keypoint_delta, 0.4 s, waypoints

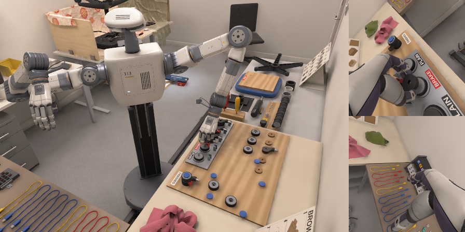R -504 543 788, 0 100 0, 25 0 -97, 96, tips 15 -12 123, 21 106 124, 4 106 125, -13 107 122, -28 104 102. L 117 874 998, 0 100 0, 54 0 84, 32, tips 16 -23 124, 24 -70 125, 7 -69 125, -10 -42 56, -22 -42 51. Base. Camera 959, -3 58 81, 100 5 0

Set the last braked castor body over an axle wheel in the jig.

R500500500 L500513505493500477508498503t501481495i499510498m500510497r499500500l500500500 B500500500
